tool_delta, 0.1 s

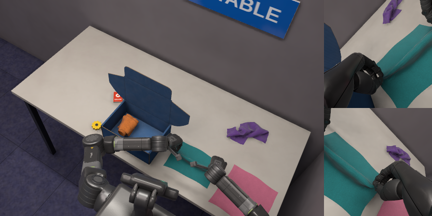R 305 1435 683, 1 100 3, 37 -4 93, 0, tips 16 52 119, 21 57 125, 4 55 124, -12 52 122, -28 54 109. L 125 1436 789, 3 100 3, -67 4 -74, 0, tips 17 -46 121, 22 -58 125, 4 -54 123, -12 -53 122, -28 -54 109. Base. Camera 2297, 3 81 59, 100 -4 0

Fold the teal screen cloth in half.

R499504485500500500501t503516491i499483493m500495498r500500500l500500500 L499495485t502480489i498517493m500503499r500499500l500500500 B500500500
